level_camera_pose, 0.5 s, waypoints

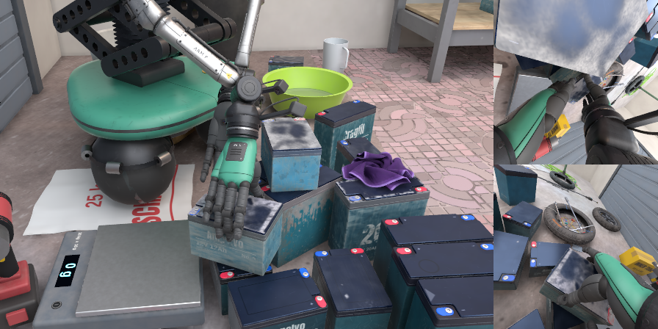R 10 490 671, 15 99 -4, -32 1 -95, 96, tips 29 11 126, 25 138 103, 1 118 124, -15 125 114, -37 122 87. L -48 391 739, -28 -19 -94, -8 -97 22, 33, tips 56 -104 75, 27 -144 97, 6 -159 94, -17 -145 97, -40 -123 85. Camera 671, 0 50 87, 100 -1 0
R502622418515599496468501405096t500500500i500500500m500500500r500500500l500500500 L488598435472481406492403522033t500500500i500500500m500500500r500500500l500500500

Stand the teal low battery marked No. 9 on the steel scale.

R501623416514599495467500406087t500531498m502470504l500500501 L488598435472482406492403521033m499499500r500499499
